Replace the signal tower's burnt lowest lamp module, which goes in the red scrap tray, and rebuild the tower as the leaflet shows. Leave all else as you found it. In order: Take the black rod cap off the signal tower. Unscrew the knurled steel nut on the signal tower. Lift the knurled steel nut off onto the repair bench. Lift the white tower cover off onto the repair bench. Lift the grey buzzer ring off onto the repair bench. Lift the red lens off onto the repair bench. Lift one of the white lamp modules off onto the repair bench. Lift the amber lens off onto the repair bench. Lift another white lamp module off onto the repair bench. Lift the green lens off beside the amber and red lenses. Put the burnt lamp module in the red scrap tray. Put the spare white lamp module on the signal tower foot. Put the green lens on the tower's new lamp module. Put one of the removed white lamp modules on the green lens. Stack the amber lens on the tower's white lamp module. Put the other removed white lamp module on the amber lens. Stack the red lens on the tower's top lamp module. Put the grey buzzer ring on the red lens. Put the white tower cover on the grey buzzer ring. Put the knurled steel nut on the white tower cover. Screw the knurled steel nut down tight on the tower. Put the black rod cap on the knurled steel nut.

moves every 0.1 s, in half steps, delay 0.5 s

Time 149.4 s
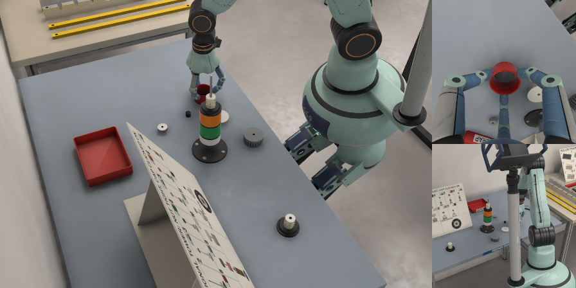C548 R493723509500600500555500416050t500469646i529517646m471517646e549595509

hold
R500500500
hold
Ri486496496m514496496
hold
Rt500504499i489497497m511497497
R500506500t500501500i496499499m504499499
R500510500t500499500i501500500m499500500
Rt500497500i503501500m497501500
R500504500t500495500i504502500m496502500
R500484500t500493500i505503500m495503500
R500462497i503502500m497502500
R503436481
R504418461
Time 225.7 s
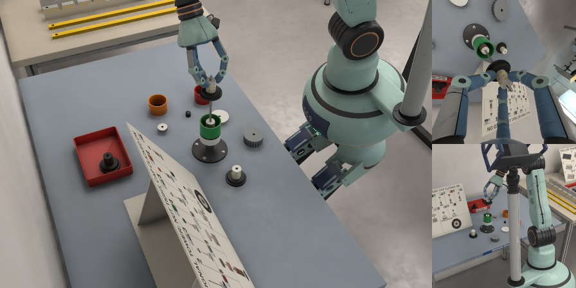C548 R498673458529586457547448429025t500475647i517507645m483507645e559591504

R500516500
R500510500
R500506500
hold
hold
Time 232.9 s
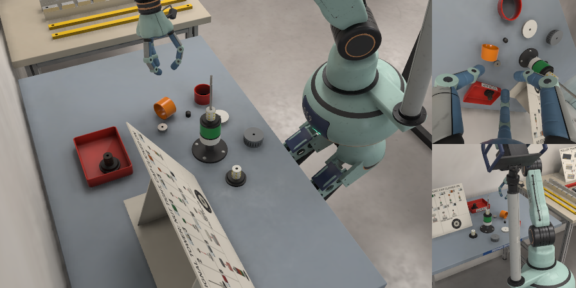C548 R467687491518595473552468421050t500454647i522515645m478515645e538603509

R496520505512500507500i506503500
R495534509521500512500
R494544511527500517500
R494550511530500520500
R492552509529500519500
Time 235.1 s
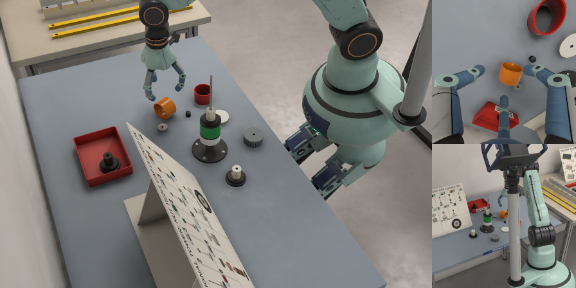C548 R463709496500600500553500415076t500454647i540523647m461523647e538604504

R507498501500538500500
R507498501500536500500
R506498499500536500500
R506500499496536499500
R506502499490534500500
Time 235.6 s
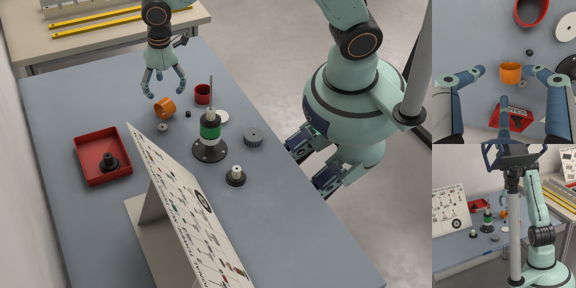C548 R465709495500600500527500404075t500454647i540523647m461523647e539603504

R506502502487532503500
R506500502487532503500
R506500502486534504500
R504502501486532504500
R504502501485532506500
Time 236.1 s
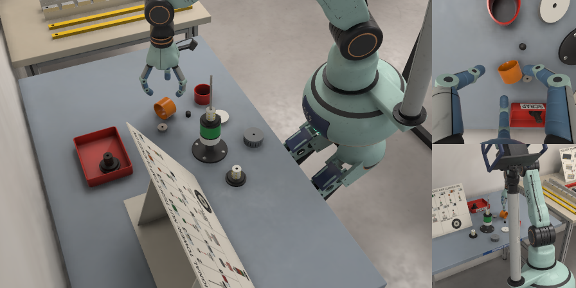C548 R466708495500600499492499400075t500455647i540523647m461523647e540602505

R504502501486532507500
R506502502488532508500
R506504502488532508500
R504508501489526507500
R503516500493518505500
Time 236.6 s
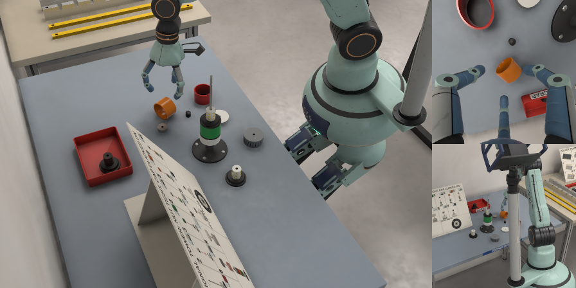C548 R468709495495599488465487407075t500455647i540523647m461523647e543600507

R503536500
R503554500500502500500
R500550500
R500536500
R502524501
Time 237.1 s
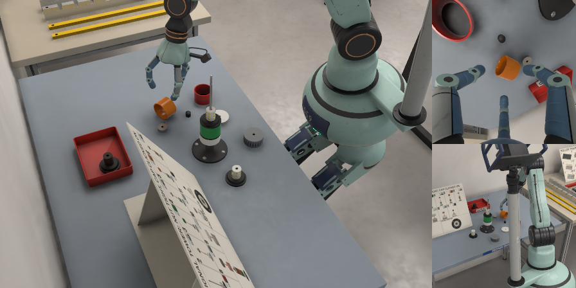C548 R469710495483596479440473425075t500455647i540523647m461523647e547596509

R500516500
R500508500
hold
hold
hold
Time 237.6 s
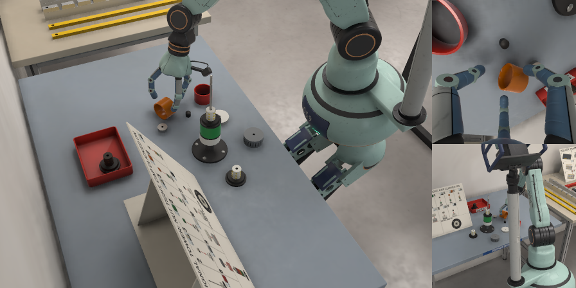C548 R469721495481596478437471428075t500455647i540523647m461523647e542600509

Ri494496501m506496501
Ri496497502m504497502
Ri489494498m511494498
Ri489494498m511494498
Ri489494498m511494498
Ri489495497m511495497
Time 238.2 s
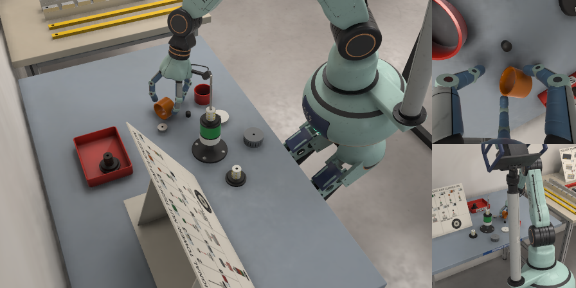C548 R469723495481596478437471428075t500455647i540523647m461523647e541601508

Ri488497497m512497497
Ri488498497
hold
hold
R500480500
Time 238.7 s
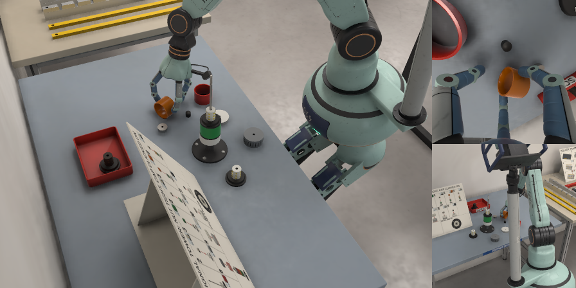C548 R469723495481596478437471428064t500455647i533517647m467517647e541601508

R500458500
R499436504503500497500
R496428507507498495500
R495446506516492487500
R496470505522488479500
R495486506528488476500
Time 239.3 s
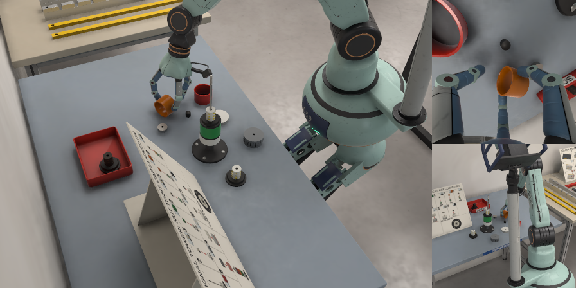C548 R469720495481596478437471428062t500455647i533516646m468516646e542600509

R494488508529488477500
R494488511531488479500
R495490512532486480500
R495494512531486482500
R494496513531488482500
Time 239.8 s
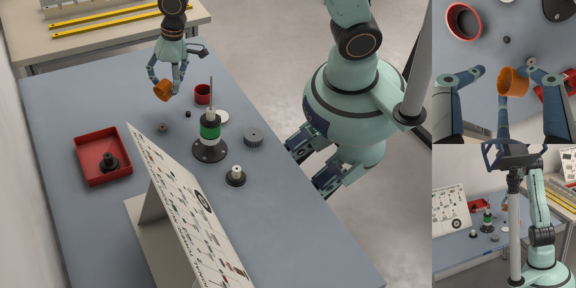C548 R469707497493599490439488421062t500455647i533516646m468516646e546597508

R494498513531488482500
R496502515534488481500
R496504515532488483500
R496506515531488484500
R497508513533488486500
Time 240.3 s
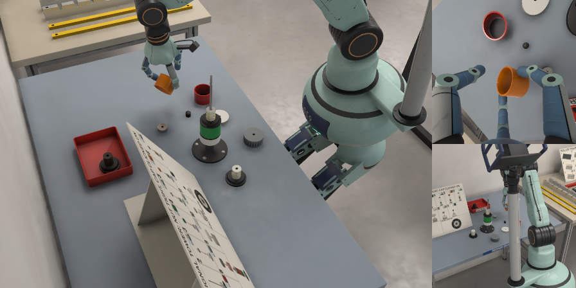C548 R468704501511598519450522416062t500455647i533516646m468516646e538604503

R497512513536486485500
R497512513534486487500
R497514513534488487500
R497516513534488487500
R497516513536488488500
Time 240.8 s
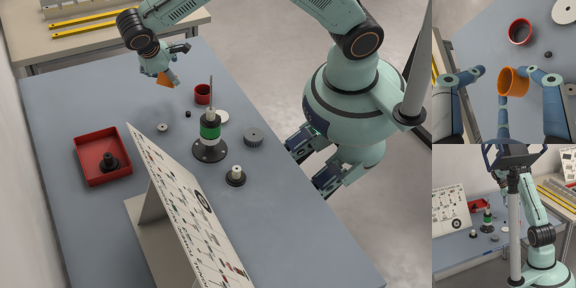C548 R467704507522584549465553423062t500455647i533516646m468516646e530614497

R498518512537486489500
R498518509536486491500
R499520507535488493500
R499522507532488493500
R499536507522492495500
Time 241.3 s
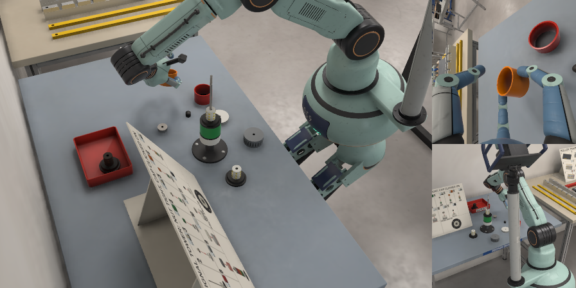C548 R466707510525564572480577439062t500455647i533516646m468516646e523626490

R501546506510496498500
R501544506
R500532503
R500520500
R500514500
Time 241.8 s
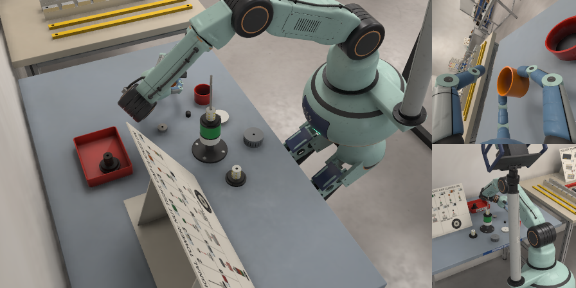C548 R465712514519533592493594467062t500455647i533516646m468516646e518639483

hold
hold
hold
R500502500
R500506500
